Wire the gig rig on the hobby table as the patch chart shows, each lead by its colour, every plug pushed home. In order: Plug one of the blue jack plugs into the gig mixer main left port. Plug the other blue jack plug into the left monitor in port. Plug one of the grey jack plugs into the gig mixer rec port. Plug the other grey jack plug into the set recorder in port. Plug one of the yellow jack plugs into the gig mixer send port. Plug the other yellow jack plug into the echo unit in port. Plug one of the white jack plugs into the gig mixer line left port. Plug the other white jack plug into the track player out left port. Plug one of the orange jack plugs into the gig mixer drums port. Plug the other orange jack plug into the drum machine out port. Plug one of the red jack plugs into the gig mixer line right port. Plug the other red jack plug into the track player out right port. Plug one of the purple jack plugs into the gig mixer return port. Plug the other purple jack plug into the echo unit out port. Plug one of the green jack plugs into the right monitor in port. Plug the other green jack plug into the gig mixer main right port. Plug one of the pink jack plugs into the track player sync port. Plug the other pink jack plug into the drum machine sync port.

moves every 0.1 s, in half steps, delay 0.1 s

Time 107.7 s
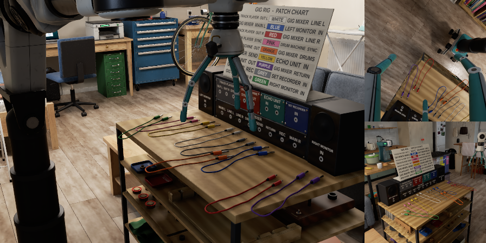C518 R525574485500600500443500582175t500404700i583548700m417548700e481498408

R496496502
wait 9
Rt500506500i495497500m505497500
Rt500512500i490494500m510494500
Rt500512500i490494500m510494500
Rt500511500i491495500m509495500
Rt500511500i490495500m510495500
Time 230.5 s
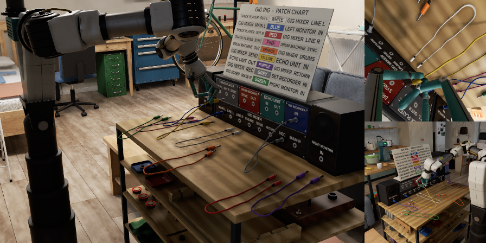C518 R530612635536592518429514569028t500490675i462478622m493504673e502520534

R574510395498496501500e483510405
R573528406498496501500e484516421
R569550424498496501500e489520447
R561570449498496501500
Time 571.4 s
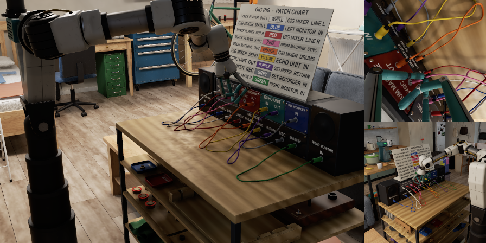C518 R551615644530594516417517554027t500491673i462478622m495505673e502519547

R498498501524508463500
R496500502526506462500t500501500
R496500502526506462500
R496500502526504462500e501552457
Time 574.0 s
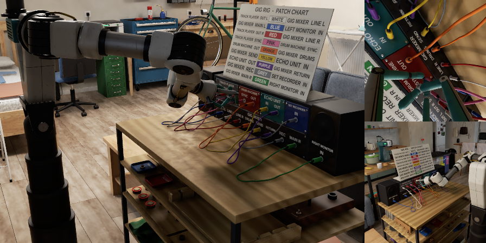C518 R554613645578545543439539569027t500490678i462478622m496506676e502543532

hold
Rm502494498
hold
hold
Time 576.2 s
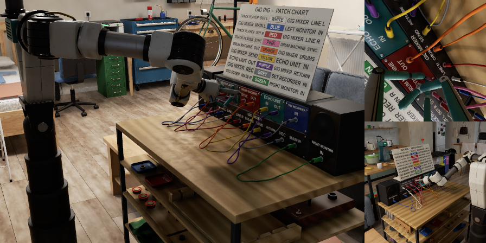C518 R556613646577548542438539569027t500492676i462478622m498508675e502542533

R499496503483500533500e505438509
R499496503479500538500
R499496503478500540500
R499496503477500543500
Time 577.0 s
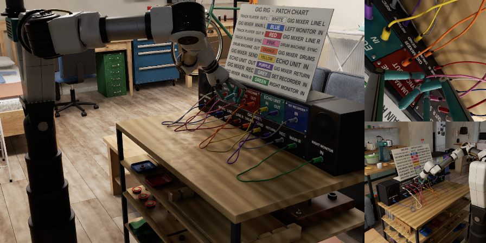C518 R554614645550582527425525562027t500491676i462478622m497506676e503522541

hold
hold
hold
hold
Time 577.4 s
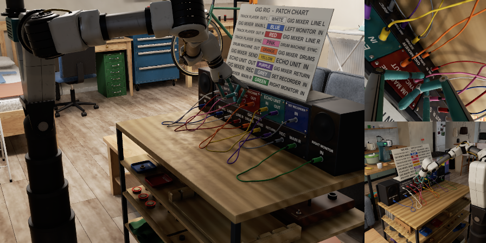C518 R554614645544586524424522561027t500491677i462478622m496506676e502520543

hold
R496498502498498501500t500506490i536521543m500495490
Rt500501487i541524543m495498488
Rt500494489i543525533m490500488
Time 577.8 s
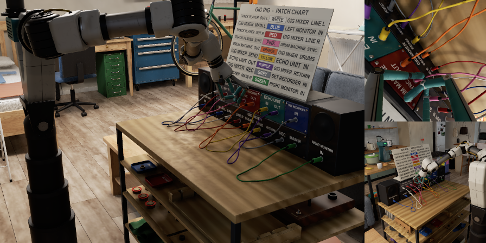C518 R554615645544587524423522560005t500491667i493496660m493506668e502520544

R493494499499500503500t500493493i524513510m491500491
R492492497t500496500i516509506m496501499
R492492497498500505500t500499503i510506503m500502504
R486486494496500506500i508504503m501501505
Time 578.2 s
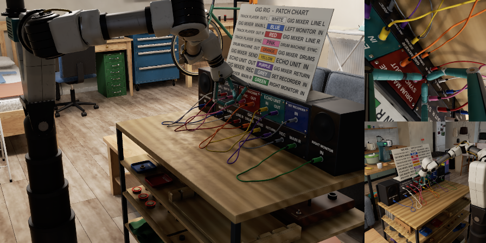C518 R553614645542587524423521560017t500485666i512507667m486507665e502519544

R477476489495500507500t500501502i505503502
R464466482495500507500m501500501e495468489
R451456475494500510500i498499499
R443442471i496498499
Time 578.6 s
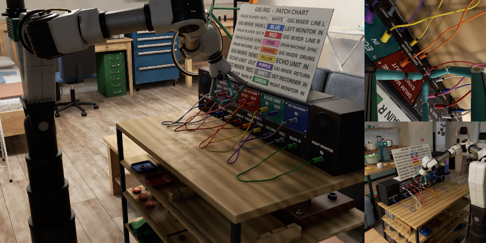C518 R547609642538590521422519560018t500486668i516509668m487507667e502515542

R434430468496500506500
R429418467
R426410466
R425406464
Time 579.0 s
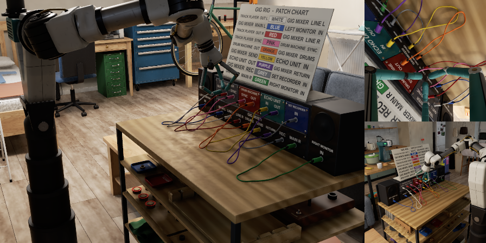C518 R538598637536591521422518560016t500486668i513508668m488507667e499508534

R424404465e475448452
R424404465e474448453
R425404467e471446456
R427406468
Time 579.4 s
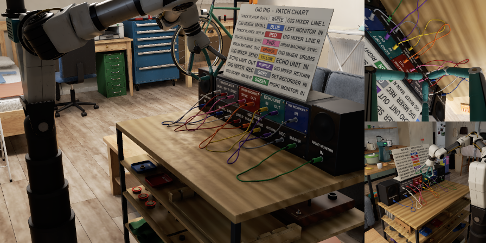C518 R524581630536591521422518560016t500486668i513508668m488507667e495499526

R432412467
R444428475
R457448482
R474468489
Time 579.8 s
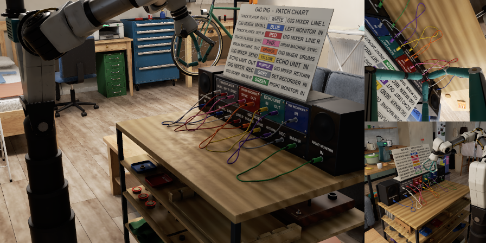C518 R516570626536591521422518560016t500486668i513508668m488507667e491493521

R487484496
R493494499498500501500
hold
R496498502
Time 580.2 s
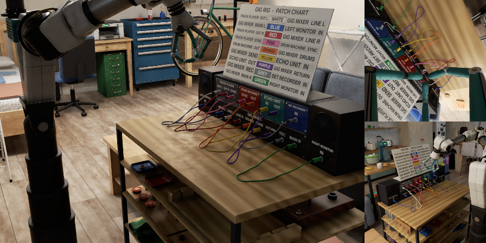C518 R515569625536591520422518560016t500486668i513508668m488507667e491492520

hold
hold
hold
hold
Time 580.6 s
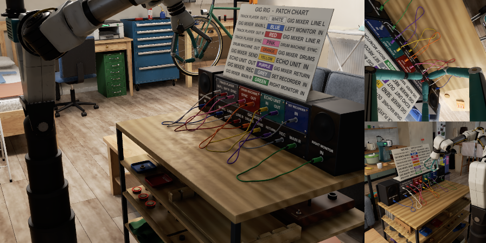C518 R515569625536591520422518559016t500486668i513508668m488507667e491492520

hold
hold
hold
hold
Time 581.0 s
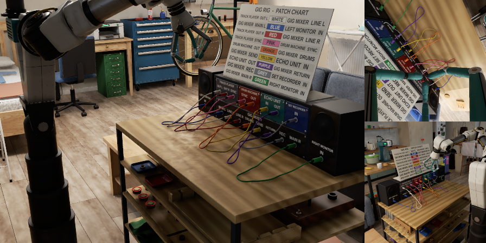C518 R515569626536591520422518559016t500486668i513508668m488507667e491492520

done
